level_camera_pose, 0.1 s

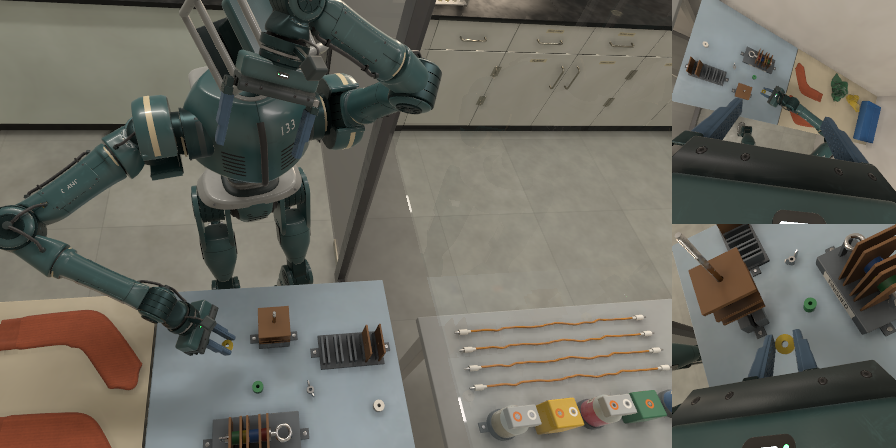R -131 1052 339, 63 77 -12, -14 -5 -99, 26. L -53 499 470, -20 83 -52, -93 -33 -18, 110. Base. Camera 1153, 10 83 55, 99 -12 0
R467763335563577488486495401026 L487625368480583448407467482110 B500500500

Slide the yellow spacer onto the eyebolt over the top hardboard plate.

R477752343565576501509494401000
